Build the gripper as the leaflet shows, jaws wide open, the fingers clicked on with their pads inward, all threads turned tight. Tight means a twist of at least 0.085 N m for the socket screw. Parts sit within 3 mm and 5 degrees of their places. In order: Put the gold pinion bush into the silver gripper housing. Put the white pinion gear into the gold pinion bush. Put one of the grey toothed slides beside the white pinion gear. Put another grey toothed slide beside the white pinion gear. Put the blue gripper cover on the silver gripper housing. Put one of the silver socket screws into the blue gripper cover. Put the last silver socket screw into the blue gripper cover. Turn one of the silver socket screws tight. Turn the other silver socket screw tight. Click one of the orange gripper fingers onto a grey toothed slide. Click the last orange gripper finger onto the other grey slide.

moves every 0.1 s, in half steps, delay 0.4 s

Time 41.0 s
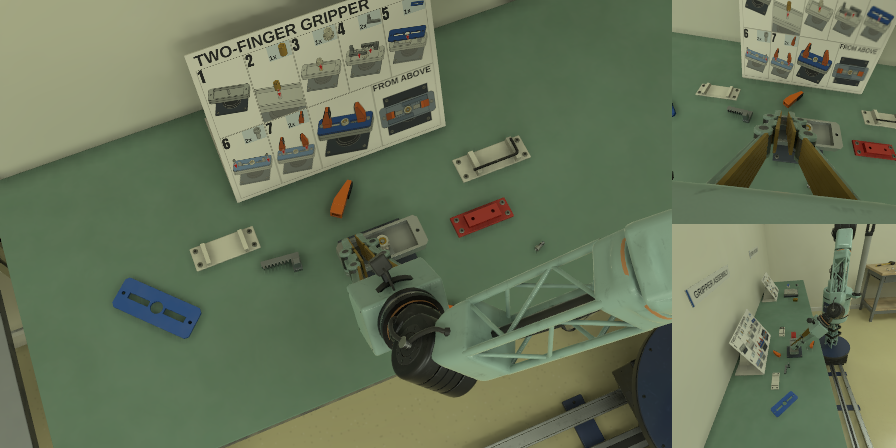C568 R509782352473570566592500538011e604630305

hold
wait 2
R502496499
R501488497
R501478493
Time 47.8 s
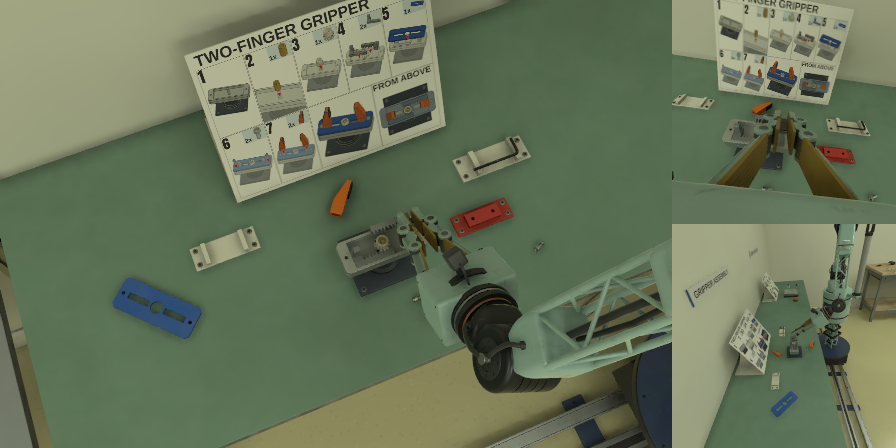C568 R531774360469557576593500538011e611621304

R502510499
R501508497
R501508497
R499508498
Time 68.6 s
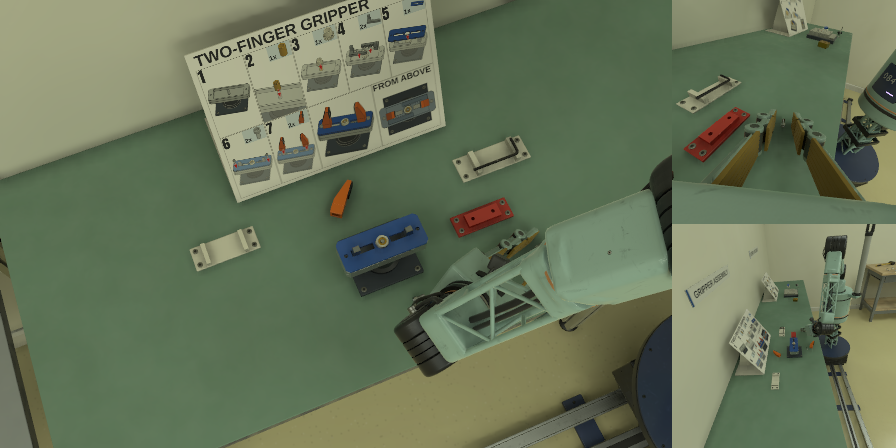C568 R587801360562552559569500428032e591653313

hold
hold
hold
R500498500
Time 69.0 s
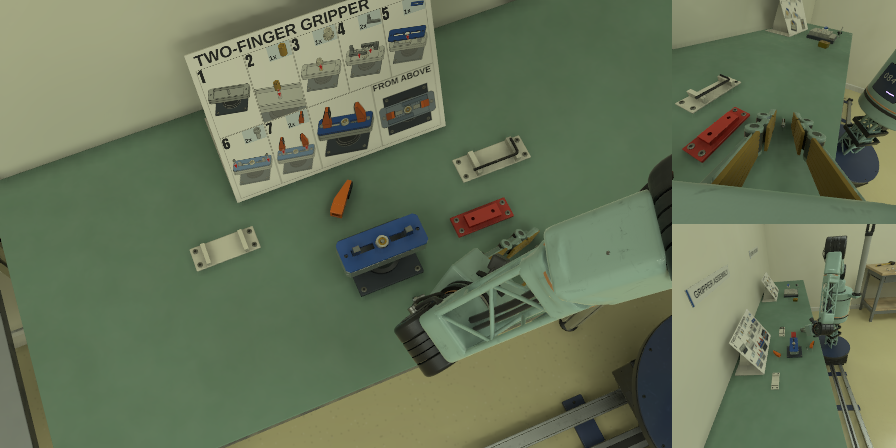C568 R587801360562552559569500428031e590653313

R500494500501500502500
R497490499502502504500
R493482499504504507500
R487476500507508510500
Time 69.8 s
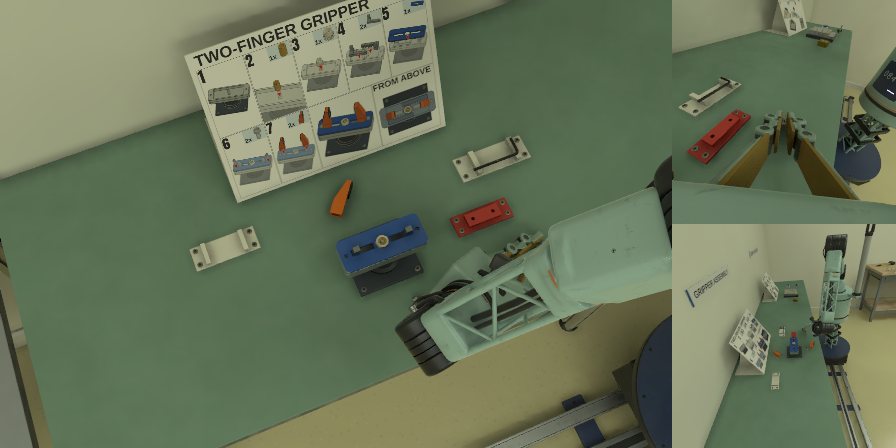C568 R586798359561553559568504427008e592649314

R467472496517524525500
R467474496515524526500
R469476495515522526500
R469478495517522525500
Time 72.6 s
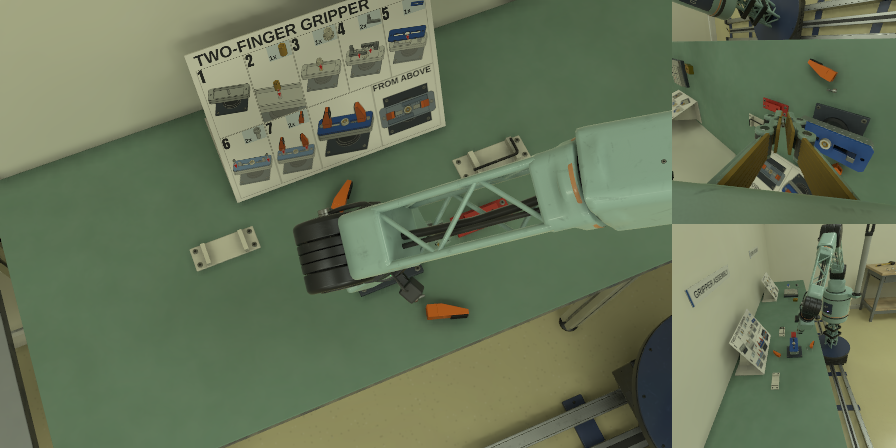C568 R537772353546581536420555477008e597639323

R464500495510532520500
R464502495509532518500
R464502495511532517500
R464502495511532517500
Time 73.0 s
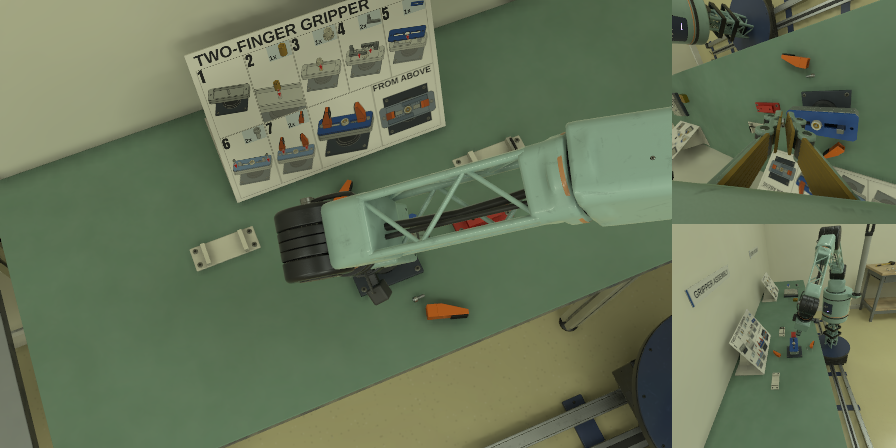C568 R530771352543584533411546499008e596641324

R464504495508532516500
R464506495508534516500
R465510497508534516500
R464510495508534516500
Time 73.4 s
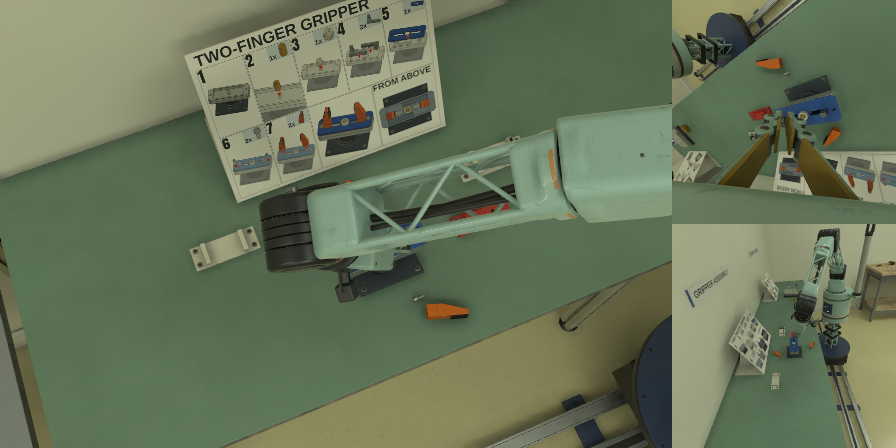C568 R522771351540587529409532528008e594646325

R462510496508534516500
R462514496508534516500
R465518497507532514500
R465518497507532514500
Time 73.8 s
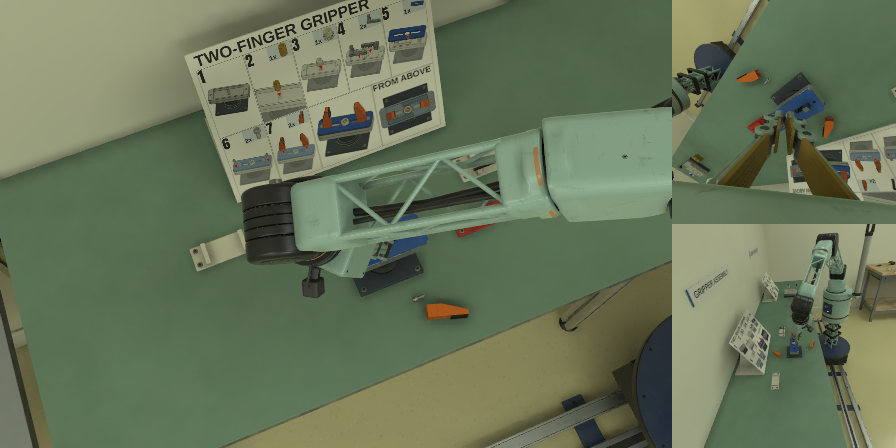C568 R514772350537590525417520552008e591651327

R467518496506530513500
R471516496505526511500
R479518497504518509500
R487518500502510508500
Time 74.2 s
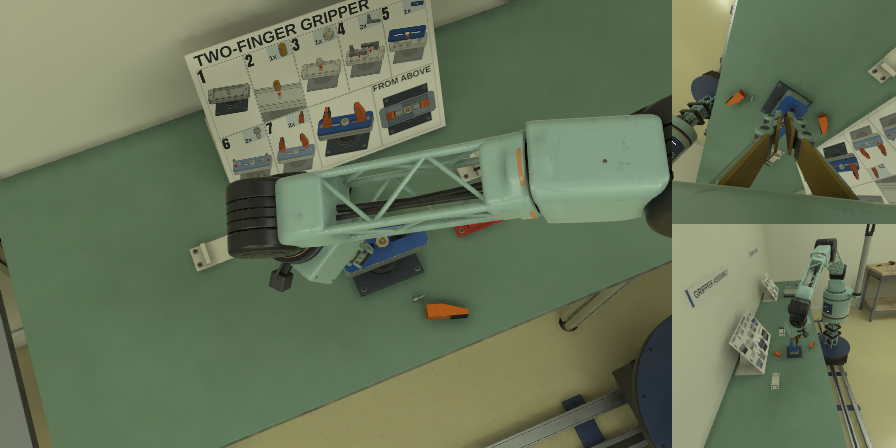C568 R506775349534592521432508572008e588658328

R494512501501504506500
hold
hold
R502504504497500504500
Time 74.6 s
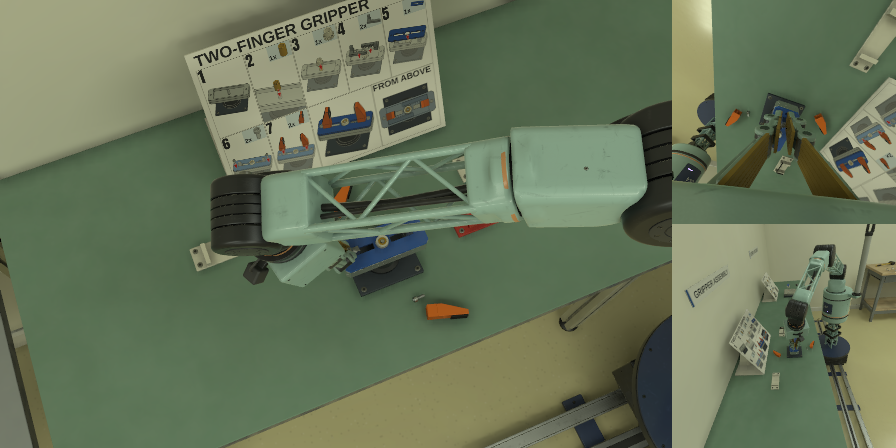C568 R501777348532593519445502584008e586663328

R502502504495500507500
R503500505489498514500
R504500505485498520500
R504498505481498525500
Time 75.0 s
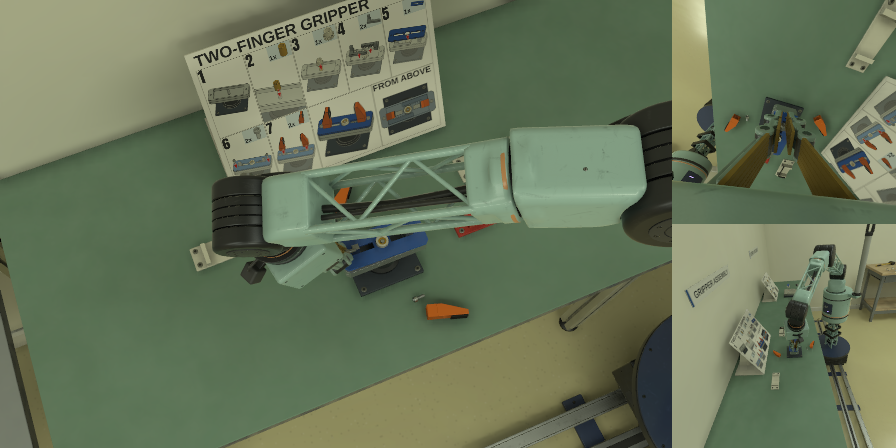C568 R500778348530593519447500585008e587661328

R504498505478500528500
R505496506476500529500
R507494505476498529500
R505494506476498529500
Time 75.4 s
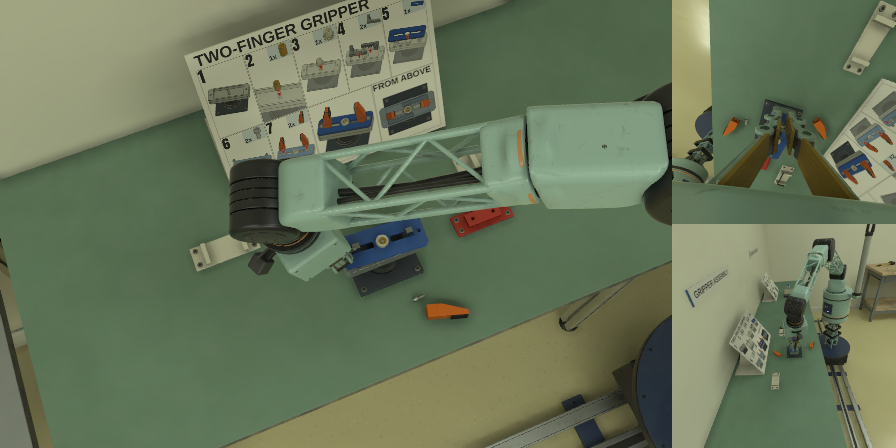C568 R501778349523596514447501585008e591652331

R507494505478500528500
R506494508481500525500
R505496506484498521500
R503498505487498515500
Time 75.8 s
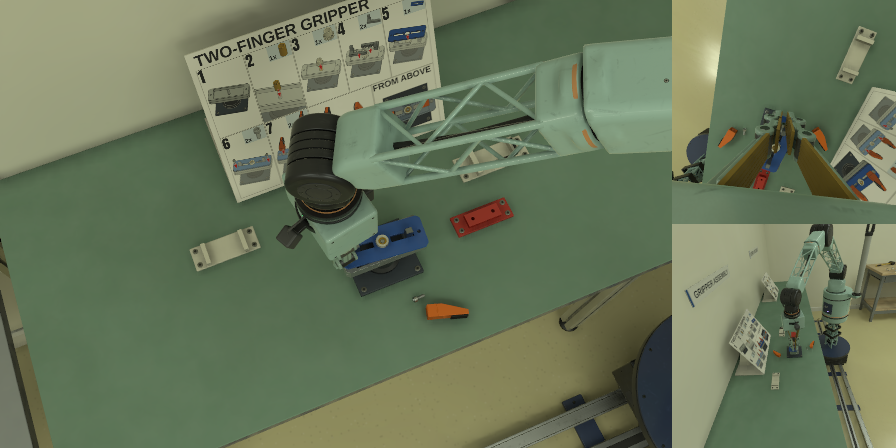C568 R501777349500600497446502584008e604631340

R502500504491498509500
R502500504
hold
hold
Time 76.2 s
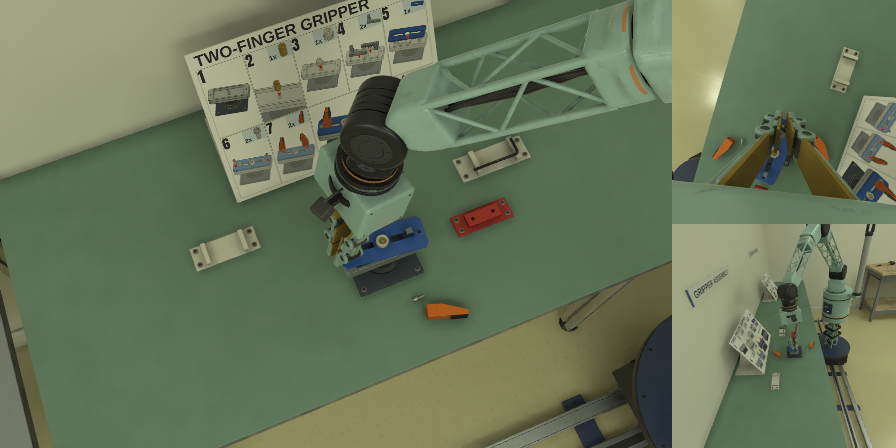C568 R502776350482597485446503584008e611623347

R503496501
R503490501501500502500
R507482501500500504500
R510478502497502508500
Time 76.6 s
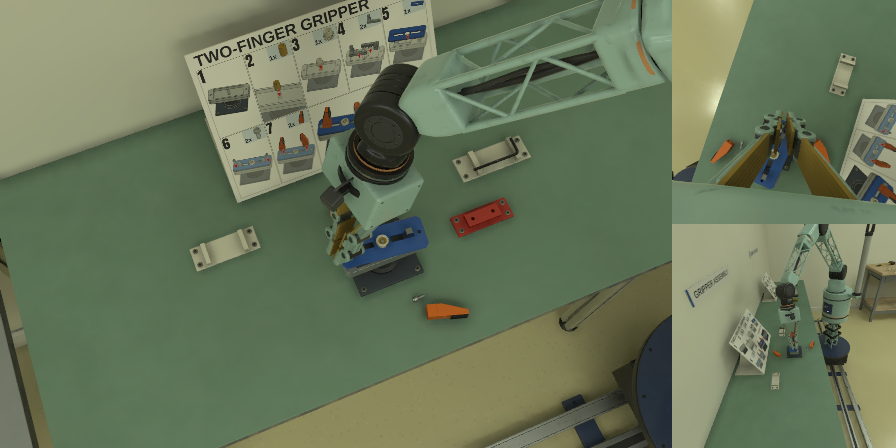C568 R502776350480596481446505584008e611623348

R516478506494502514500
R523480506491504518500
R529484508490504520500
R528490511490504520500
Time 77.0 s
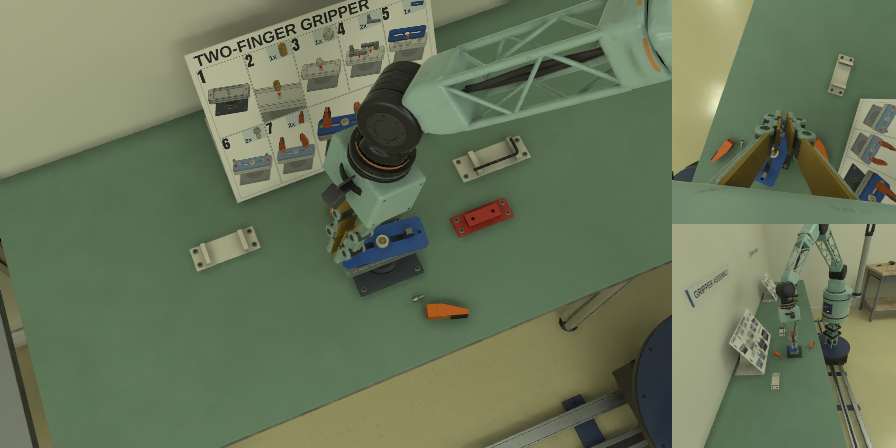C568 R503774351479596482446504584008e613621348

R526496512489504519500
R523496511489504519500
R523496506490504516500
R521498507492504515500
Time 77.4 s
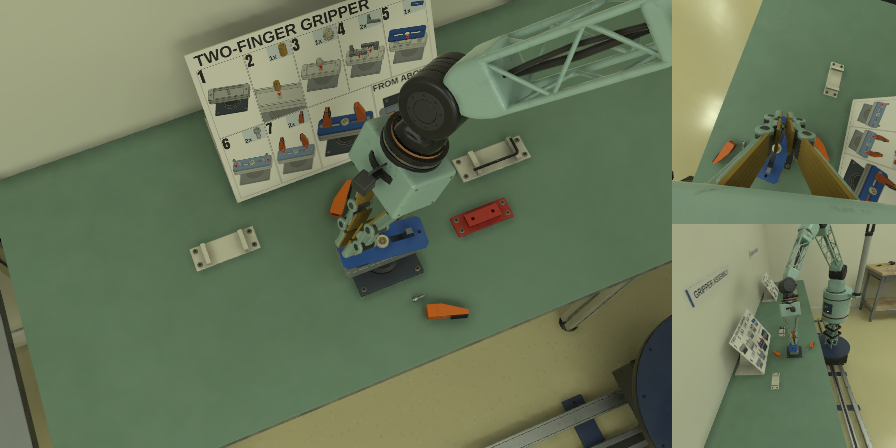C568 R508770352464591478448501586008e622611352

R521500507492504515500
R522500509491504518500
R524500508490504520500
R525502510490504520500
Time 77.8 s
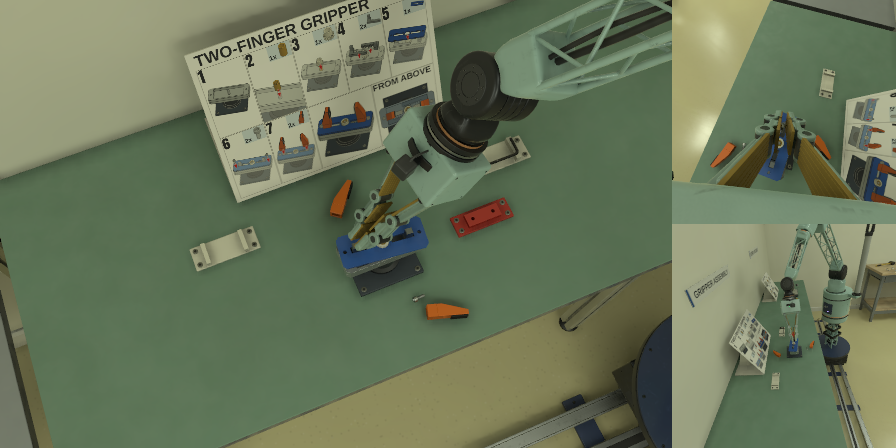C568 R512769354453584474451500587008e626608355

R529502510487504524500
R532502511486506527500
R537502516484506532500
R539504516485506534500
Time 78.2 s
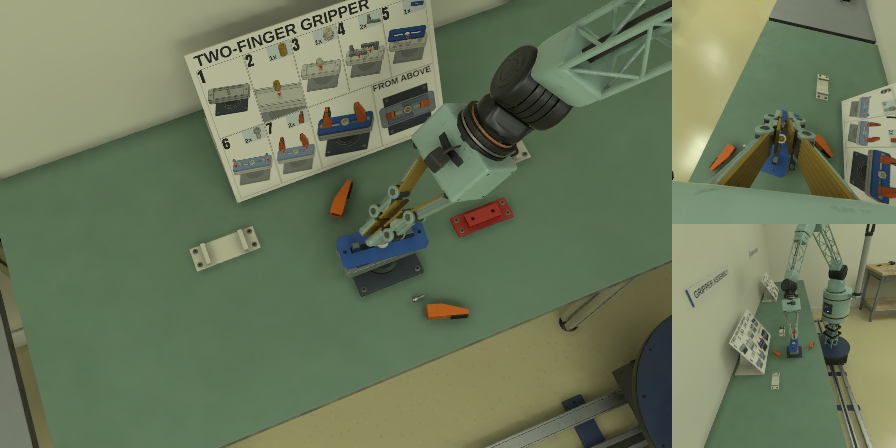C568 R518769356440574471455498589008e629607361

R537508517484506535500
R538508515482506536500
R538512515482506536500
R537516513484506535500
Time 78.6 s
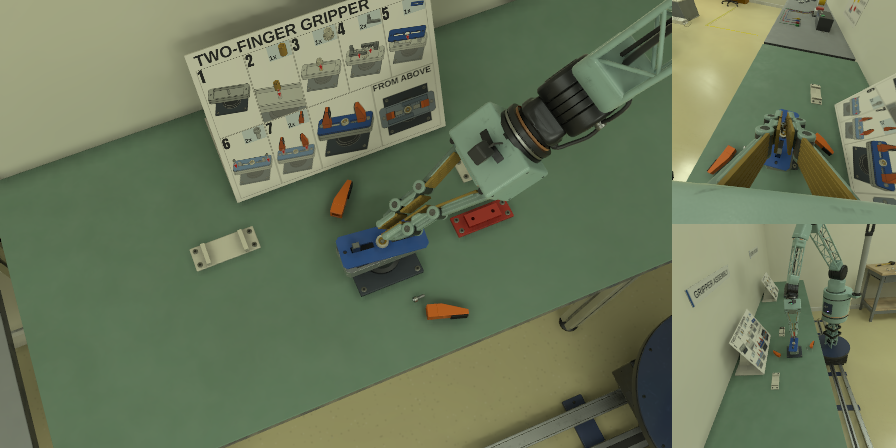C568 R526769359425558469460498592008e628611370

R529522510487504528500
R521526507489502523500
R512528501492500515500
R505528497
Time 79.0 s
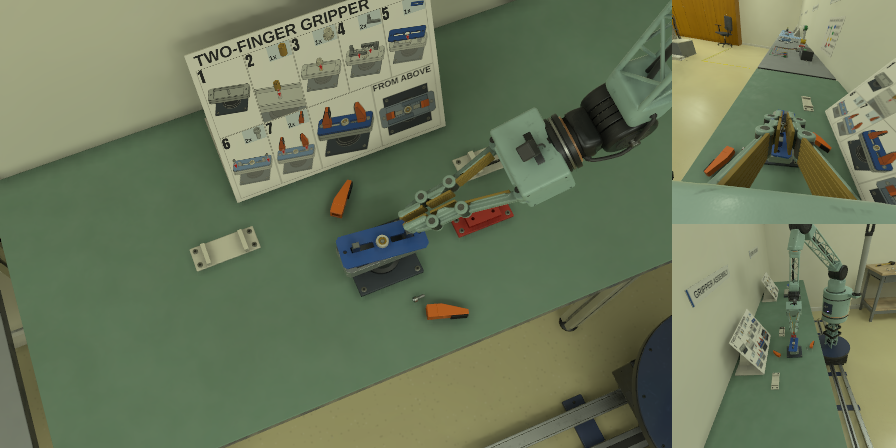C568 R534771362412536469466498594008e621626383

R501522497
R499514498
R499508498
hold
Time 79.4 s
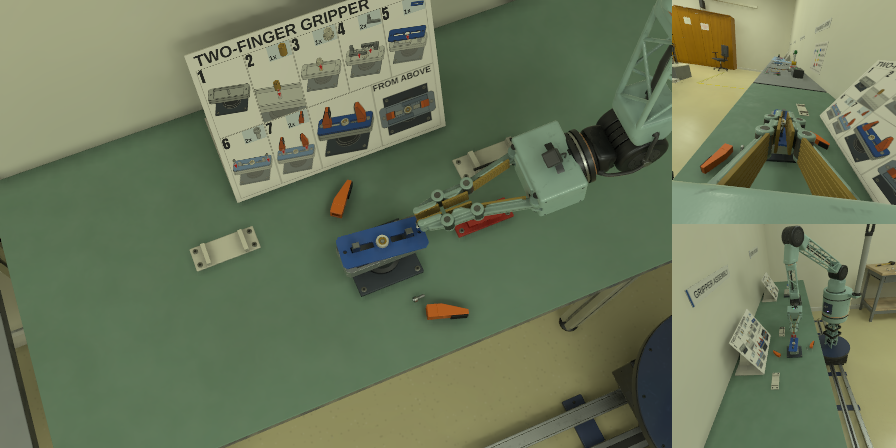C568 R538775364407523470469499595008e615638390

hold
hold
R504500500
R507500501
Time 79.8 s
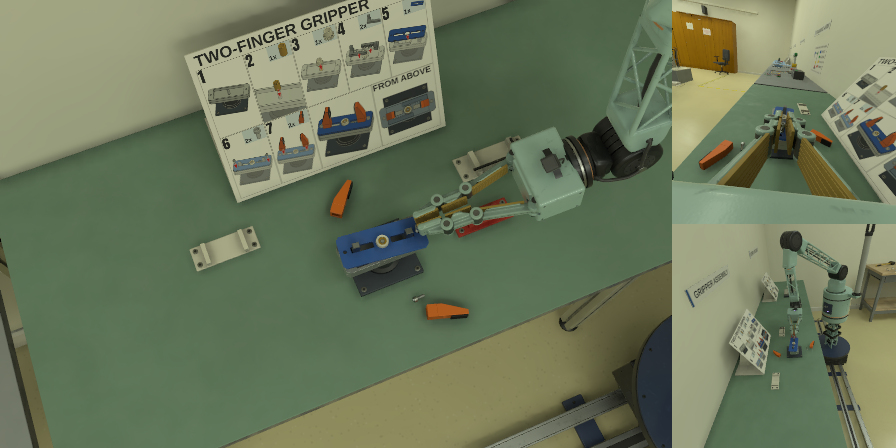C568 R538779364407521469468500595008e613643392

hold
hold
R500500500
hold
hold
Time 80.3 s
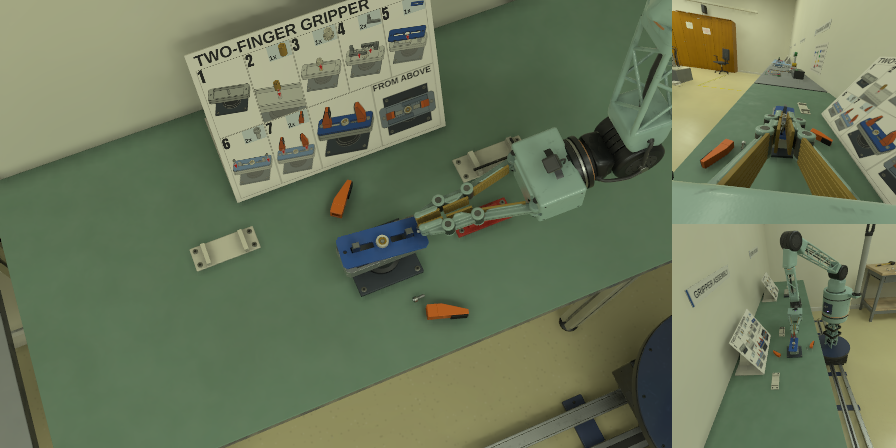C568 R539779364407522469468500595008e613643392

hold
R500502500
R500506500
R500508500
R500508500
R500506500
R499504503
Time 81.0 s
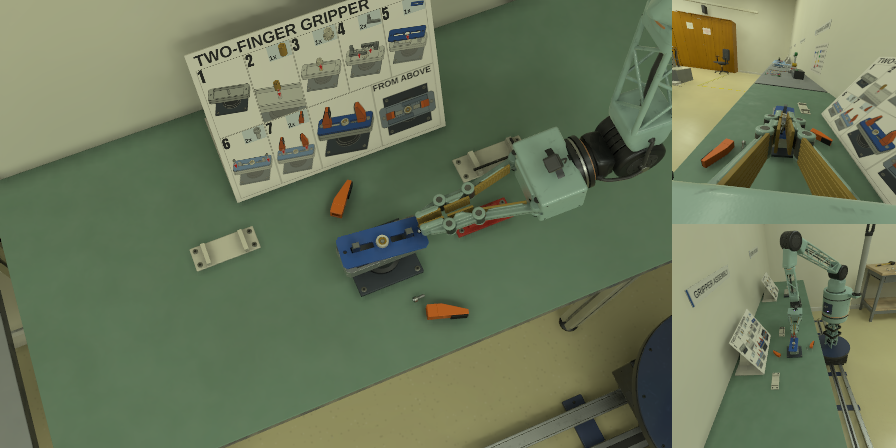C568 R539779364407522469468500595008e613643392

R498500505
R498500505
R497500504
R497500504
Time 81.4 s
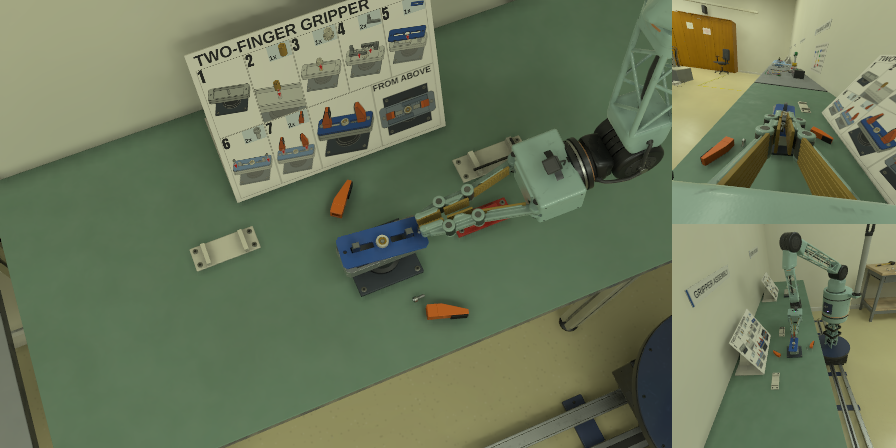C568 R539781364407521469468500595008e613645393

hold
hold
hold
hold
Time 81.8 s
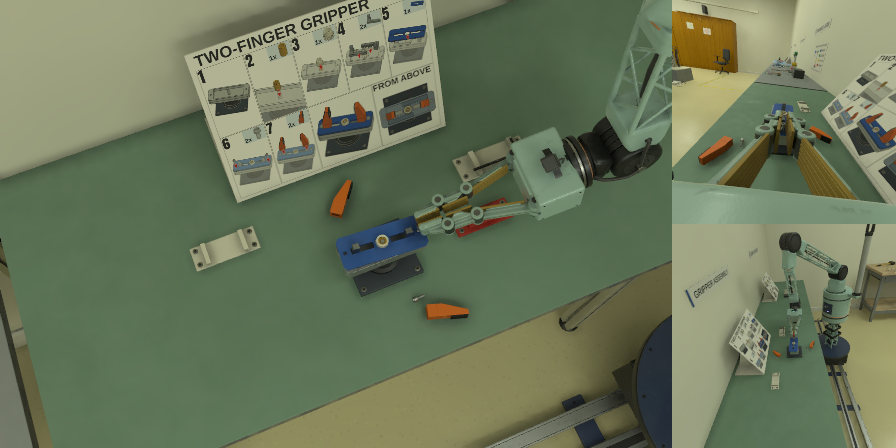C568 R539781365407522469468500595008e613645393

hold
R499500503
hold
R498502501
R500506500
R500506500
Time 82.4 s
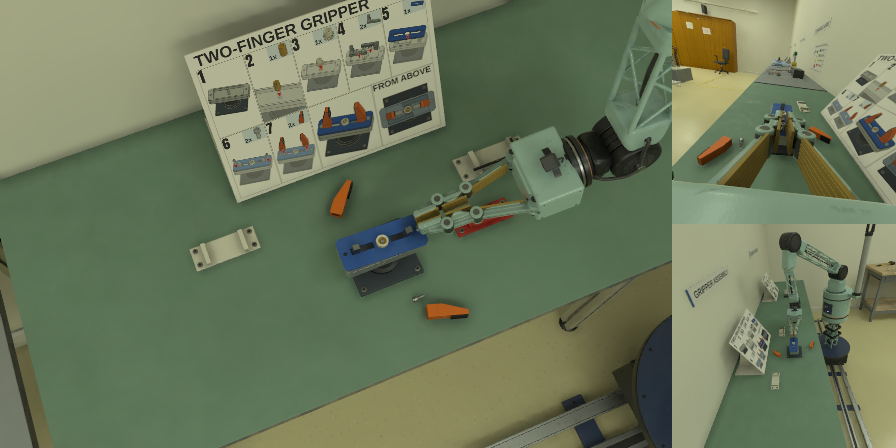C568 R539781365407522469468500595008e613644394

R500506500
R500506500
R500506500
hold
